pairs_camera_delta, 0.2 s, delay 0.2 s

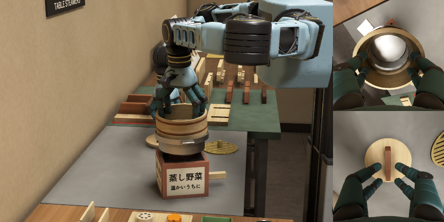R -1 35 1864, 0 96 27, 85 14 -50, 25, tips 19 -21 131, 19 21 131, -19 21 131, -19 -21 131. L 40 8 1459, 5 94 35, -87 -14 48, 83, tips 18 50 132, 19 -49 132, -19 -49 132, -19 50 132. Base. Camera 1471, -1 -96 -27

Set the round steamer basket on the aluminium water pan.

R: position x=+0 y=+0 z=+0 grip=+1 thumb thumb_x=+0 thumb_y=+0 thumb_z=+0 index index_x=+0 index_y=+0 index_z=+0 middle middle_x=+0 middle_y=+0 middle_z=+0 ring ring_x=+0 ring_y=+0 ring_z=+0 | L: position x=+1 y=+4 z=+3 rotation rx=-2.7 ry=-0.5 rz=+1.6 grip=+29 thumb thumb_x=+2 thumb_y=+25 thumb_z=-8 index index_x=+0 index_y=-37 index_z=-14 middle middle_x=+0 middle_y=-35 middle_z=-13 ring ring_x=+0 ring_y=+32 ring_z=-11 | base forward=+0 left=+0 turn_left=+0.0
